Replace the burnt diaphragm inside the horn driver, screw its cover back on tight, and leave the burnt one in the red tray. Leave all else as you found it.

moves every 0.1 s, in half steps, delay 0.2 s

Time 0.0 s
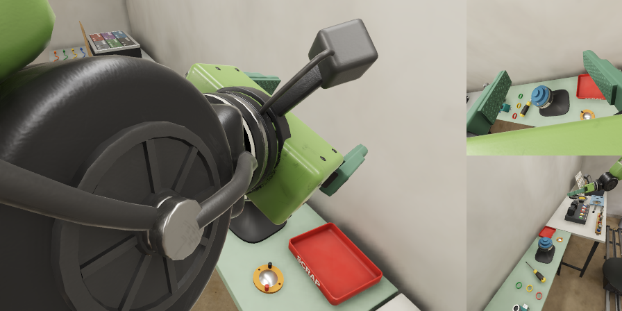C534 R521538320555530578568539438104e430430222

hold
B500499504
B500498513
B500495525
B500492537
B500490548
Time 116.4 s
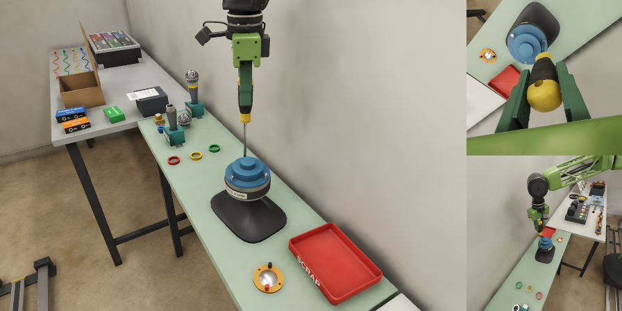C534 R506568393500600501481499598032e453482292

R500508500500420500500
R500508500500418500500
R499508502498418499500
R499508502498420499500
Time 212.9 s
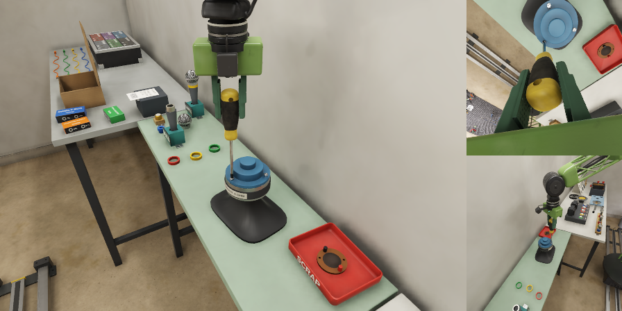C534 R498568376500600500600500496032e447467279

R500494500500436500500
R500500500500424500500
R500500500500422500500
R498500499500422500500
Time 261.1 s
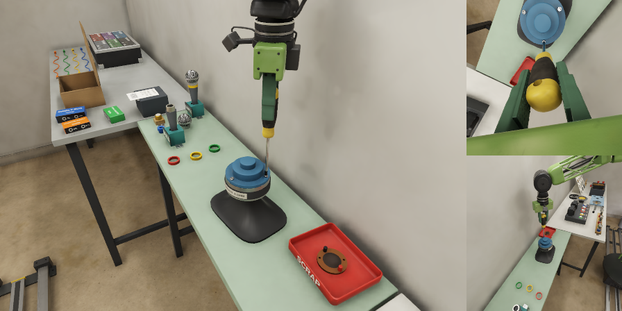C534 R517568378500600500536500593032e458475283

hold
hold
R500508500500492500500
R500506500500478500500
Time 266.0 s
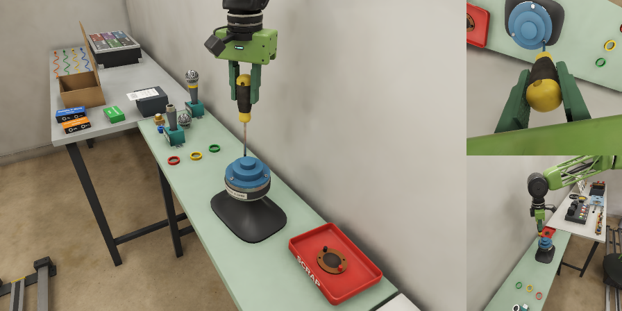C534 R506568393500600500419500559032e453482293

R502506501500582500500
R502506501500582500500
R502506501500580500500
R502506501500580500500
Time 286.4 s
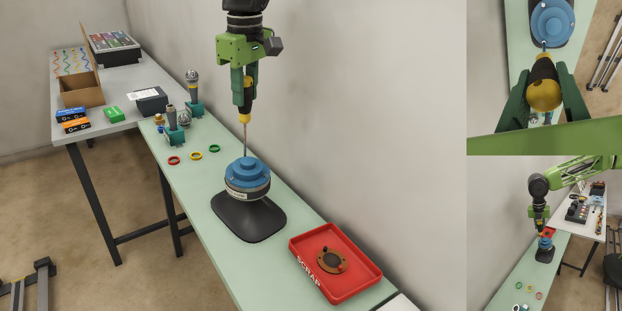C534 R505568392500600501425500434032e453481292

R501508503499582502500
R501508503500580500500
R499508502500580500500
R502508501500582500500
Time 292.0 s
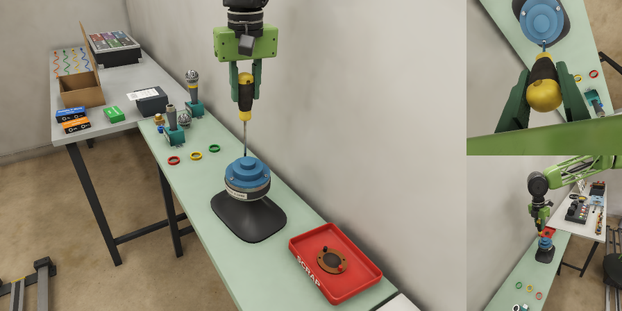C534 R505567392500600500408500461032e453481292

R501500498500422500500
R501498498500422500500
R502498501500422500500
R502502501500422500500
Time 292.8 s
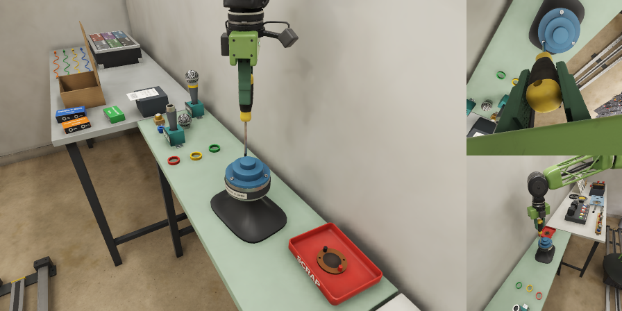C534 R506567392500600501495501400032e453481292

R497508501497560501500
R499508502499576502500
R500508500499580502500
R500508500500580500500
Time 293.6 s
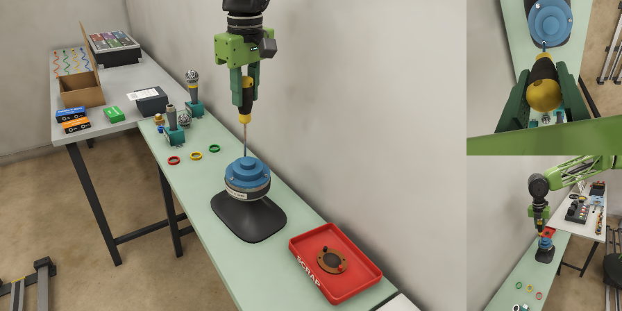C534 R505568392500600500416500446032e453481292

R501508503499582502500
R501508503500580500500
R501508503500580500500
R501508503500582500500
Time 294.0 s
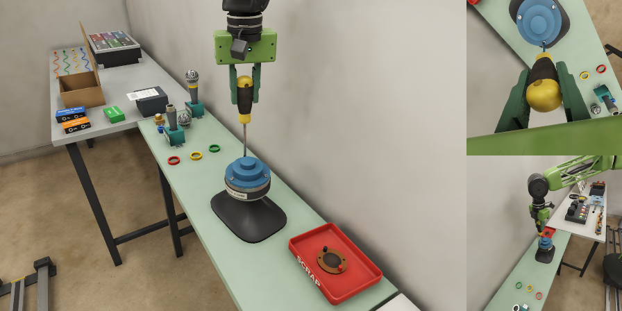C534 R505568392500600500400500504032e453481292

R502508501500582500500
R502508501501580498500
R502508501500580500500
R502506504500580500500
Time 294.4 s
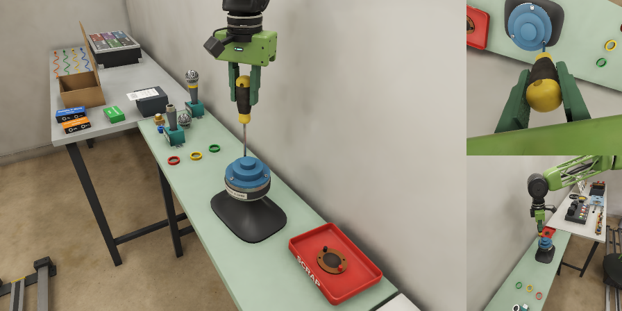C534 R505568393500600500420500560032e453481292

R502506501500582500500
R502506501500582500500
R503506502500580500500
R503506502498580499500
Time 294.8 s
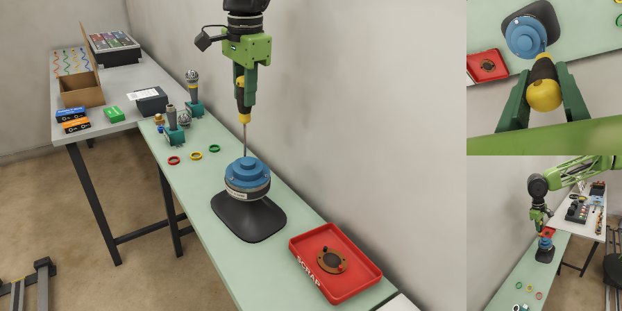C534 R505568393499600501468499595032e453482292

R502506501499580497500
R503506499501580498500
R503506499500582500500
R504506500498582499500
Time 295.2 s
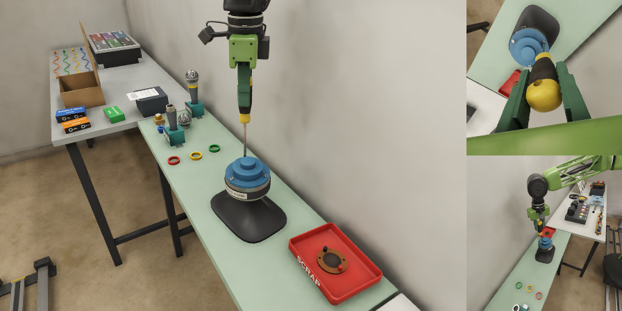C534 R505568393499600501527499596032e453482292

R502506501498580499500
R503506499498580499500
R503506499498582499500
R501506498498582499500
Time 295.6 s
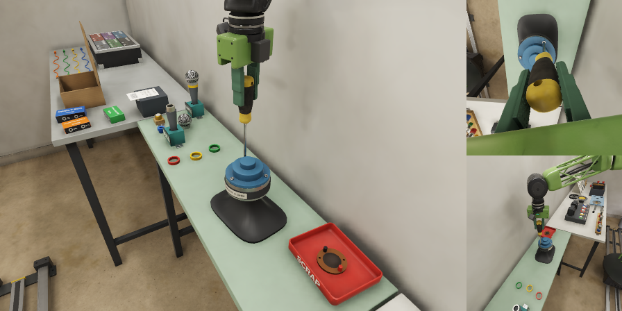C534 R506568393499600501577500564032e453482292

R501506498498580499500
R501506498498580499500
R503506499498560499500
R501506498498528499500
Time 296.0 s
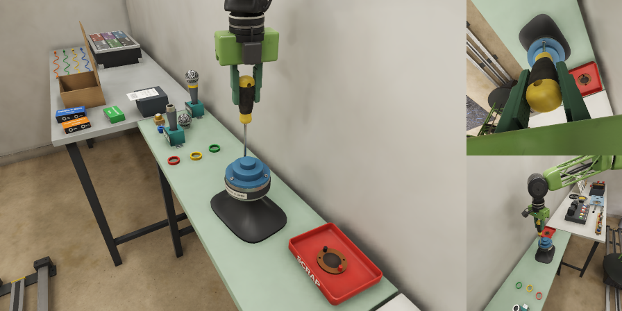C534 R506568393499600501600500508032e453482292

hold
hold
hold
R502496501
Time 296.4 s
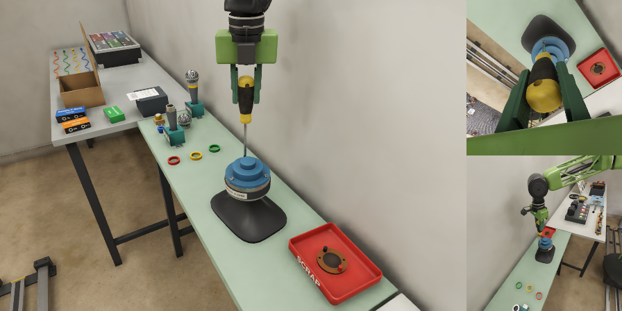C534 R506568393500600501600500497032e453481292

R502488501498496499500
R502488501498466499500
R500494500500436500500
R499502502500424500500
R497500501500422500500
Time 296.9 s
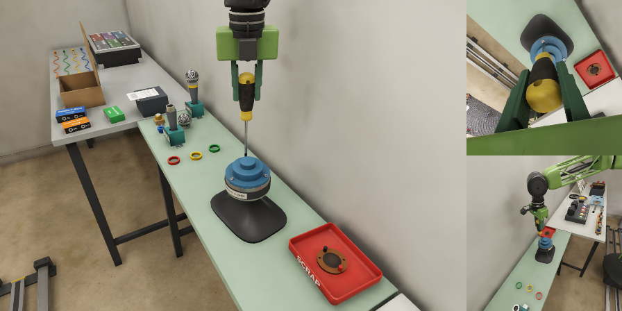C534 R506566393500600500599500515032e453482292

R497500501500422500500
R500500500500422500500
R500498500500422500500
R500500500500422500500
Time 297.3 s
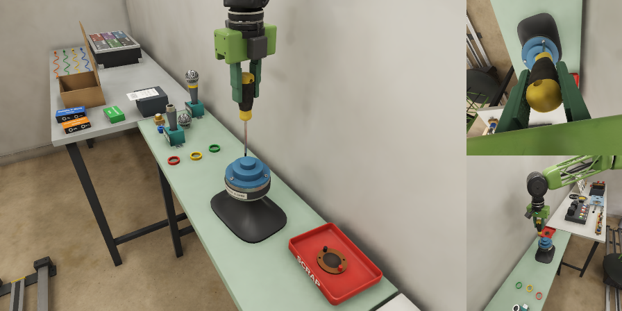C534 R506567393500600500573500568032e453482293

R498500499500422500500
R498500499500422500500
R498498499500422500500
R500500500500422500500
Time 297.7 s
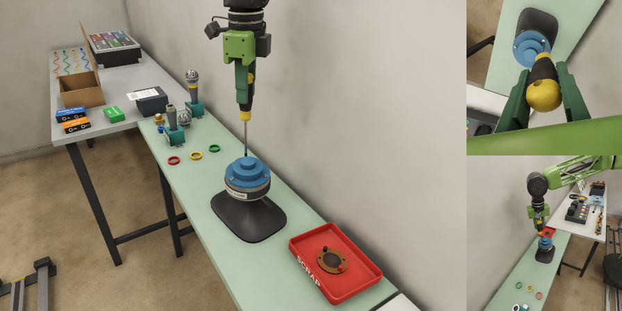C534 R506567393500600500522500597032e453482292

R498500499500422500500
R498500499500420500500
R498498499500420500500
R500500500500422500500
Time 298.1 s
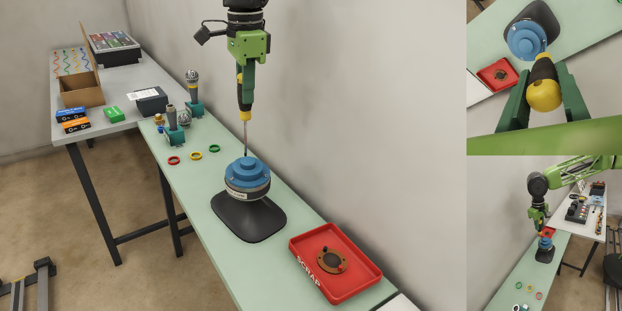C534 R505567393500600500463500593032e453481292

R500500500500422500500
R500500500500422500500
R499498497500422500500
R499500497500422500500
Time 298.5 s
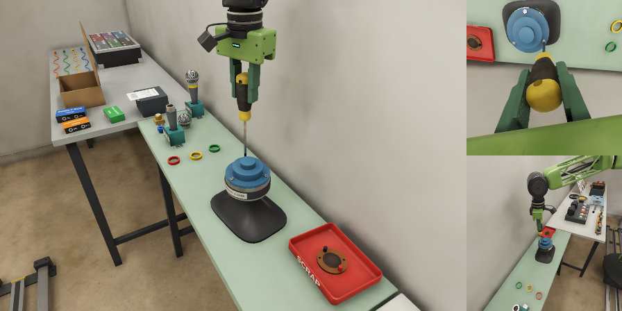C534 R505567393500600500417500555032e453481292

R501500498500422500500
R500500500500422500500
R501498498500422500500
R501498498500420500500
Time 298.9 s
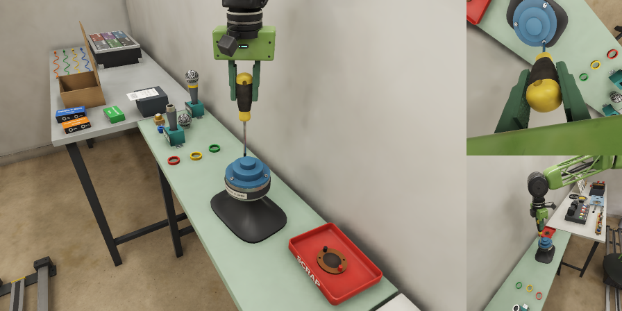C534 R505567392500600500400500498032e453481292

R503500499500420500500
R500500500500422500500
R500500500500422500500
R500500500500422500500
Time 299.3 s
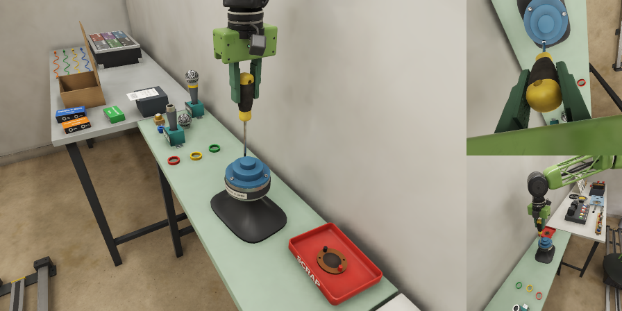C534 R506567392500600500419500442032e453481292

R503500499500422500500
R503498499502422501500
R500500500502424501500
R500508500501448498500
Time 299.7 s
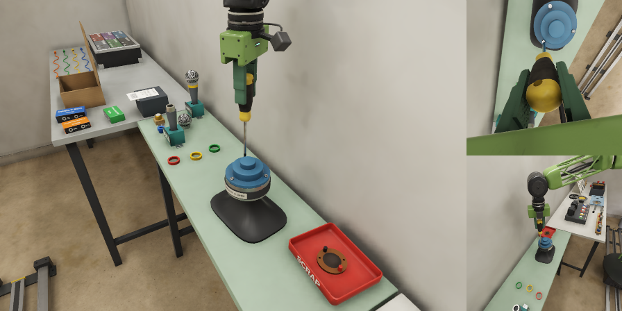C534 R506567392500600500466500406032e453481292

R500518500
R500514500500524500500
R500508500499560502500
R500508500499576502500
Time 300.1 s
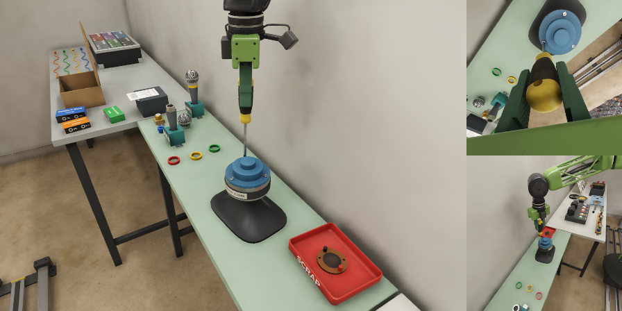C534 R506568392500600501493501400032e453481292

R497508501500580500500
R497508501498580499500
R499508502499580502500
R500508500501582503500
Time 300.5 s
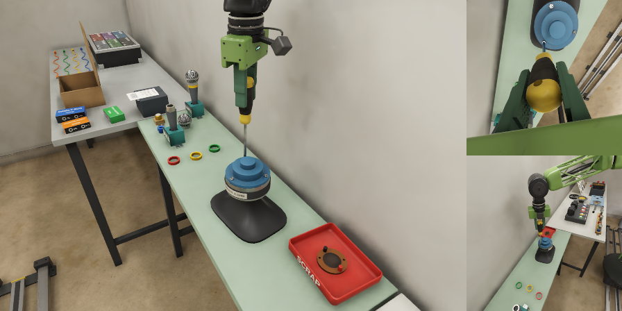C534 R506568392500600501441501419032e452481292

R499508502500582500500
R499508502498580499500
R501508503500580500500
R502508501502582501500
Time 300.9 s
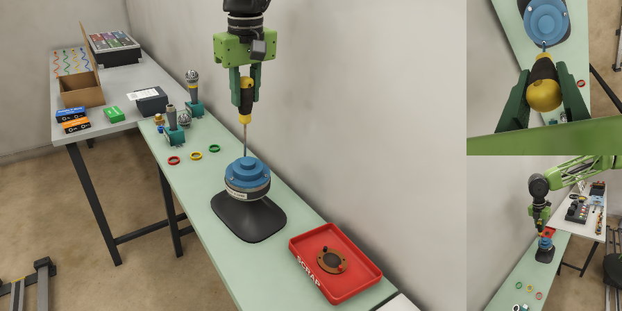C534 R505568392500600500406500467032e452481292

R501508503500582500500
R501508503500580500500
R501508503500580500500
R501508503500582500500
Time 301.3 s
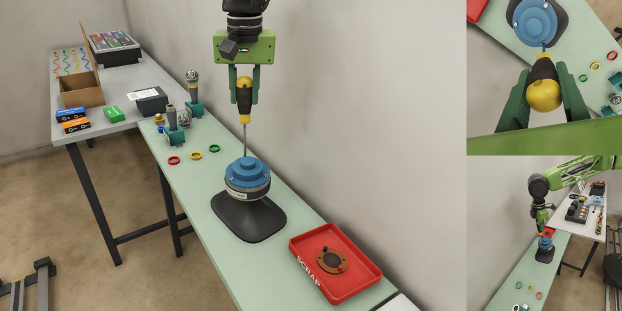C534 R505568392500600500403500526032e453481292

R501508503500582500500
R502508501500580500500
R503508502500580500500
R503508502500580500500
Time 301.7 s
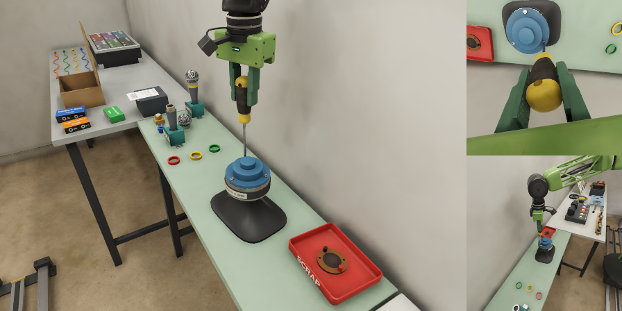C534 R505568393500600500435500576032e453482293

R503506502500580500500
R502506501501582498500
R502506501500582500500
R502506501498580499500
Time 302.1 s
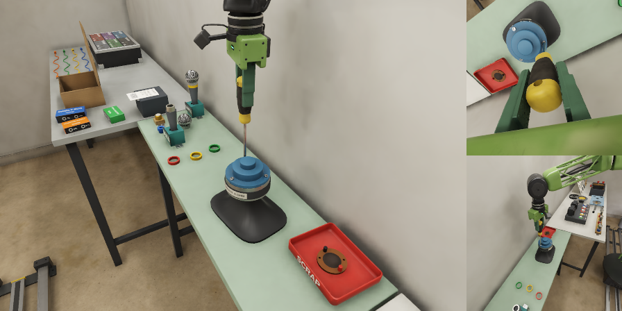C534 R505568393499600500490500599032e453482293

R503506502498580499500
R503506499500582500500
R503506499500582500500
R503506499498582499500
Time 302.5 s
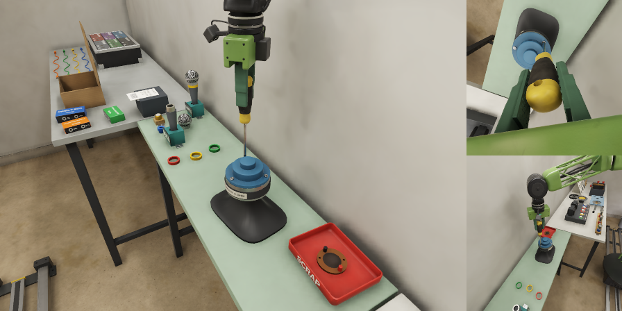C534 R506568393499600500548500588032e453482293

R503506499498584499500
R503506499498584499500
R503506499498584499500
R503506499498584499500
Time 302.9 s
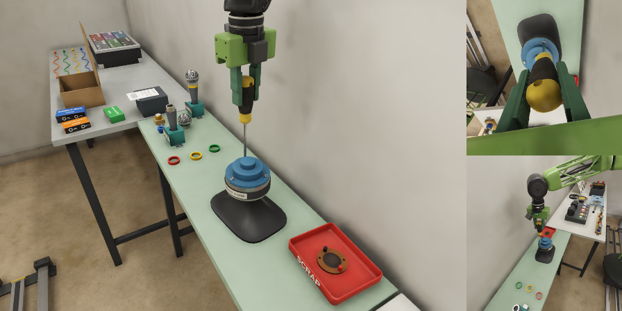C534 R506568393499600501589500546032e453482293

R501506498500564500500
R501506498500532500500
hold
hold
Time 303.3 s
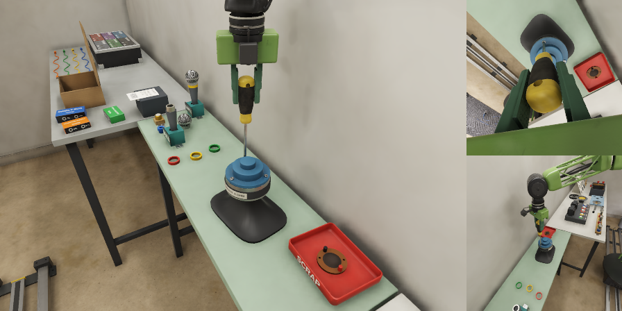C534 R506568393499600501600501500032e453482292

R502506501498492499500
R502504501498478499500
R502488501498482499500
R501468498501494498500
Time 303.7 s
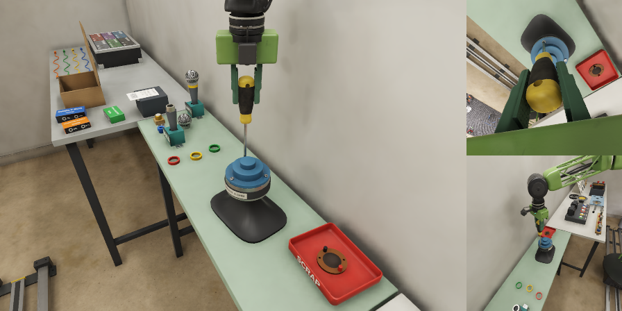C534 R506568393499600501600501504032e453482293

R503452488512504500500
R501450478521512503500
R502470469534520506500
R499498467542526504500
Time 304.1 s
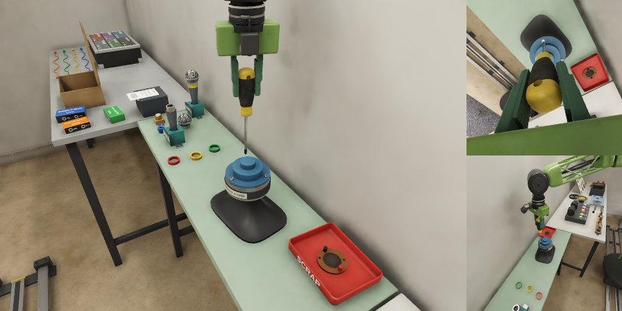C534 R507561391500600506600500507032e452475286

R495514469545532503500
R486524480544534500500
R480536491540536498500
R475538499537536496500
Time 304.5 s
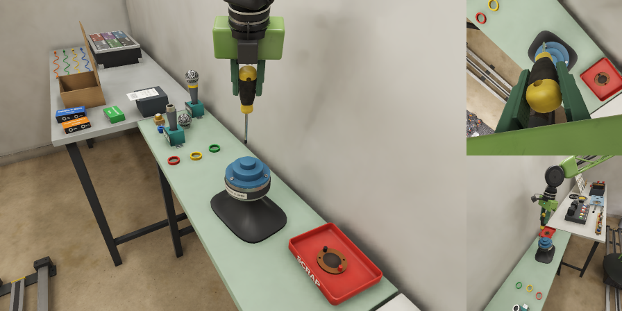C534 R506561385502593536599503487032e448459268

R472544509535536492500
R467552518532536489500
R462554526529536487500
R460558532525536485500
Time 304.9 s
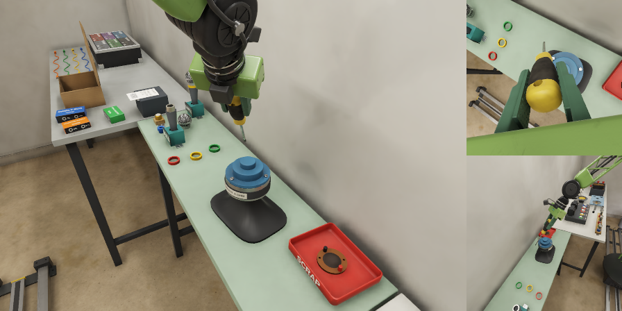C534 R500570386519579558592506462032e440455266

R459562539523536481500
R458568545522534478500
R456572548520534474500
R455574550519534472500
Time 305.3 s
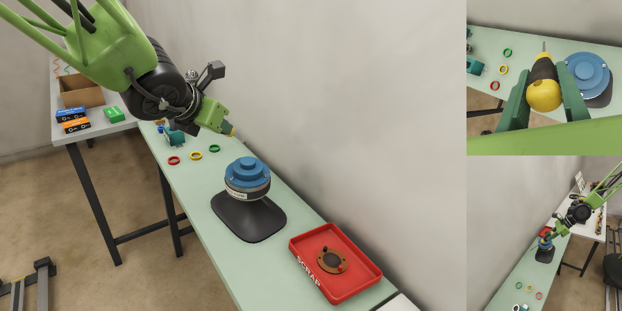C534 R492583393545563563579504439032e432462280

R457576549517534471500
R462576550517532471500
R466574547517530471500
R468570544515528470500
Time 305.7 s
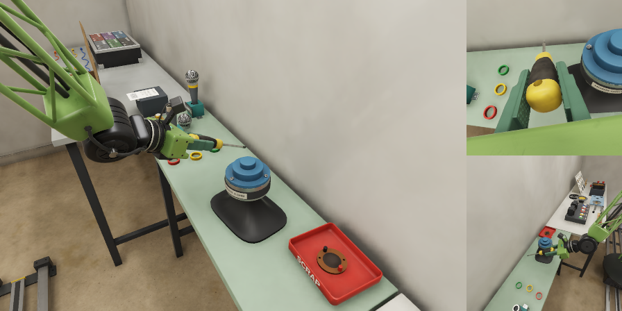C534 R483599403572543555561499421032e420482304

R471570541514526471500
R476570537515526474500
R482570536515526474500
R486564529513520478500
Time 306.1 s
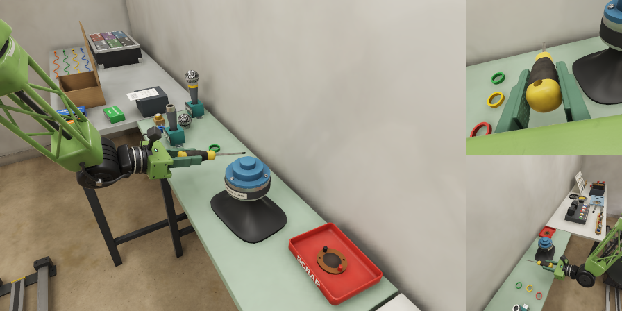C534 R477614411589520541543498410032e411508325

R490552517508510486500
R497534505
R501526503
R502518501500500500500
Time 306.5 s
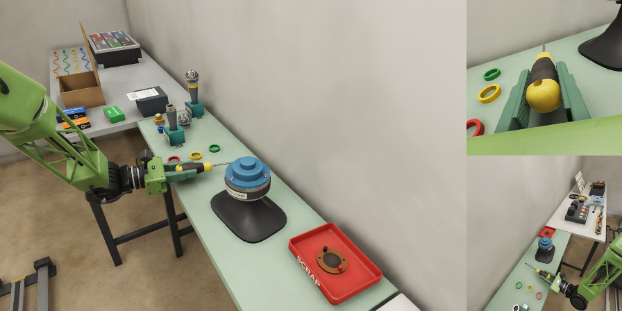C534 R474627416595505531531500405032e408527335

R500510500
R500504500500500500516
hold
hold
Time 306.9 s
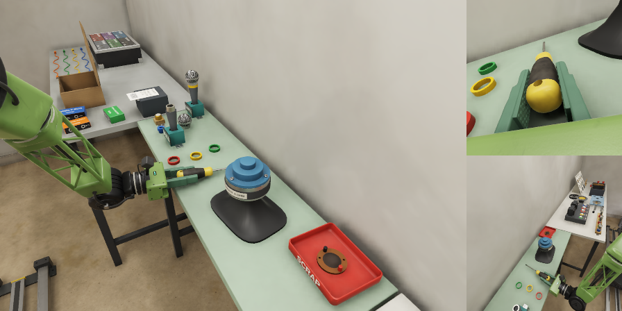C534 R474630416595505531531500405032e408529336

hold
hold
hold
hold
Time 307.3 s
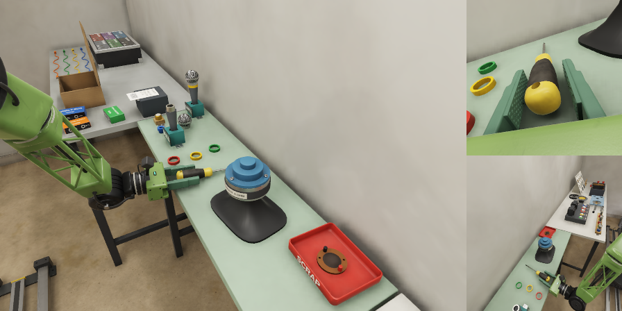C534 R474630416595505531531500405048e408529336

R498480499
R497458498500500504540
R491434495494496515540
R483424493488492528540
R477420489485492538540
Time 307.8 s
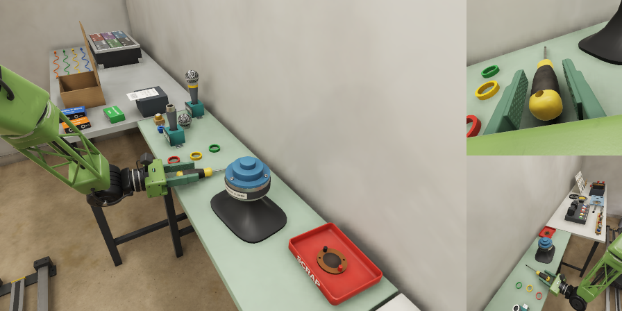C534 R474624416595508531531500405057e407519332

R475428488483490541527
R473430487482490543500
R474432485481490544500
R473436487482490543500
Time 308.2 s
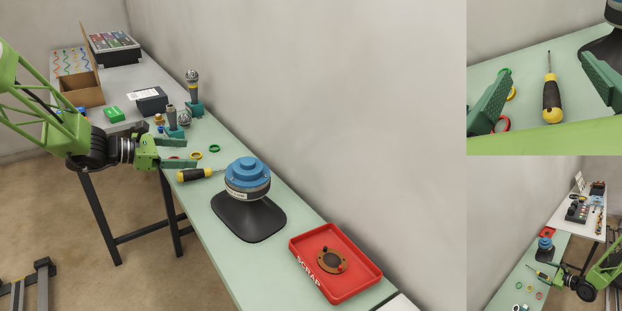C534 R469608414586537535538499408104e407493315

R475440488484490539500
R479452492486492531500
R487468495491494520500
R492486498496496511500
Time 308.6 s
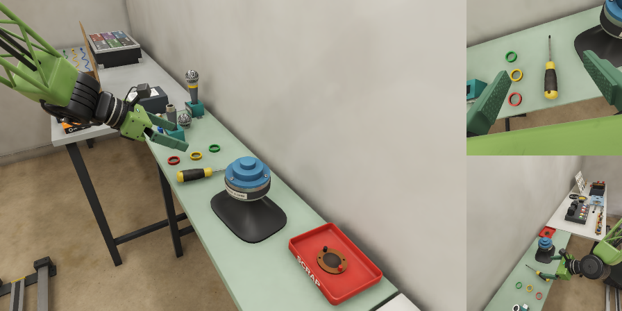C534 R463594411568565534545500411104e409476301

hold
hold
R502502501
hold
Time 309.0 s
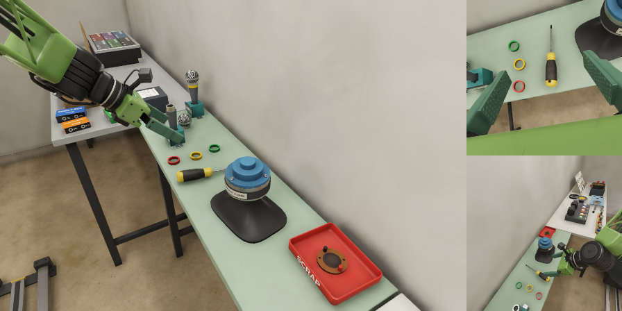C534 R461591410562571534547501412104e409474299

hold
hold
R501502498
hold
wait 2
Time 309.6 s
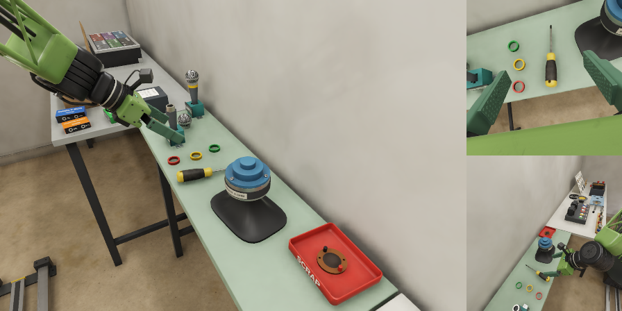C534 R462591410562571534547500412104e409474299

hold
hold
hold
hold
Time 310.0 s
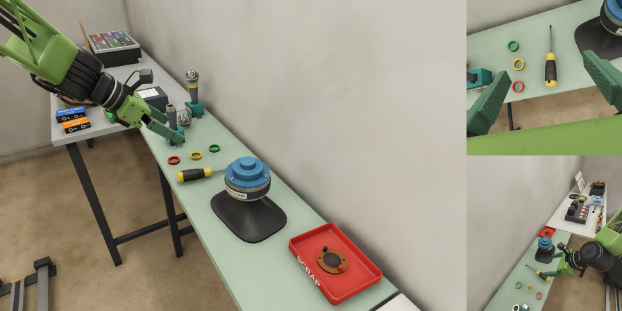C534 R462591410562571534547500412104e409474299

hold
hold
hold
